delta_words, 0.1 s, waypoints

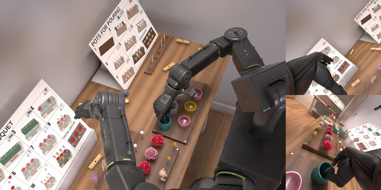R 43 1108 695, -5 100 -7, -69 -9 -72, 0, tips 15 29 90, 16 46 91, 6 36 61, -8 34 54, -18 33 49. L -191 861 539, 0 100 0, 83 0 -56, 81, tips 13 10 103, 18 -89 104, 3 -90 105, -11 -90 102, -24 -88 86. Base. Camera 1993, -3 81 59, 100 4 0

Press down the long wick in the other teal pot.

R right 7 up 17 away 6 tipnear 1 tipleft 2 open 6t500497500i499506500m500500500r500500501l500500500 L right 0 B500500500
